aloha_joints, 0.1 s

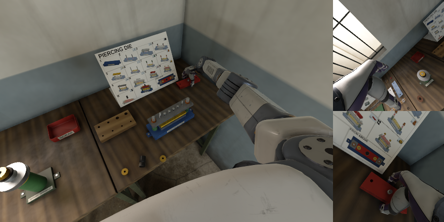R joints 60 30 -53 18 83 -38 -33, 724 -458 865, 0 0 -100, 100 9 0, 61, tips 15 8 125, 24 85 126, 6 84 125, -10 40 66, -22 39 60. L joints -1 86 58 103 92 -110 11, 358 515 1380, 0 0 -100, -100 0 0, 96, tips 15 12 123, 21 -106 124, 4 -106 125, -13 -107 122, -28 -104 102. Torso joints 812. Base. Head -24 53. Camera 118 -30 1514, 55 -24 -80, -41 -91 0
[-0.013, 1.507, 1.007, 1.800, 1.600, -1.921, 0.185, 1.00, 0.015, 0.012, 0.123, 0.021, -0.106, 0.124, 0.004, -0.106, 0.125, -0.013, -0.107, 0.122, -0.028, -0.104, 0.102, 1.041, 0.527, -0.927, 0.319, 1.452, -0.666, -0.582, 0.63, 0.015, 0.008, 0.125, 0.024, 0.085, 0.126, 0.006, 0.084, 0.125, -0.010, 0.040, 0.066, -0.022, 0.039, 0.060, 0.812, 0.000, 0.000, 0.000, -0.420, 0.929]

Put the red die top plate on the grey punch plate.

[-0.013, 1.507, 1.006, 1.799, 1.600, -1.920, 0.185, 1.00, 0.015, 0.012, 0.123, 0.021, -0.106, 0.124, 0.004, -0.106, 0.125, -0.013, -0.107, 0.122, -0.028, -0.104, 0.102, 1.042, 0.526, -0.927, 0.317, 1.452, -0.666, -0.583, 0.55, 0.015, 0.012, 0.125, 0.024, 0.080, 0.126, 0.006, 0.078, 0.125, -0.010, 0.040, 0.066, -0.021, 0.039, 0.060, 0.812, 0.000, 0.000, 0.000, -0.420, 0.930]
